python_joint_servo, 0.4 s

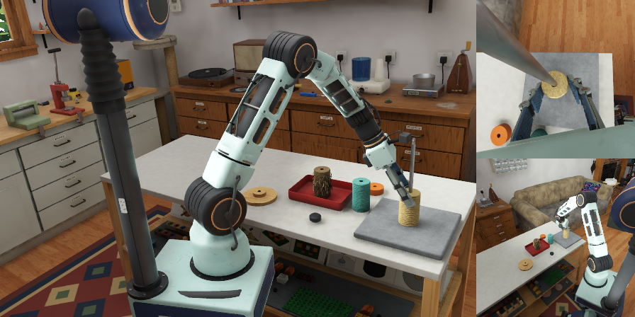R joints 44 33 12 101 -51 42 96, 430 -430 112, -3 -50 -86, -100 6 0, 56. Torso joints 284. Base. Camera -746 -307 726, 88 28 -38, 26 -96 -9
arm.servo_j([0.776, 0.569, 0.207, 1.755, -0.892, 0.739, 1.671])
arm.gripper.move(0.056)
torso.move(0.284)
base.move(0.000, 0.000, 0.000)

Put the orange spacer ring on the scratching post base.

arm.servo_j([0.774, 0.565, 0.207, 1.759, -0.891, 0.741, 1.672])
arm.gripper.move(0.082)
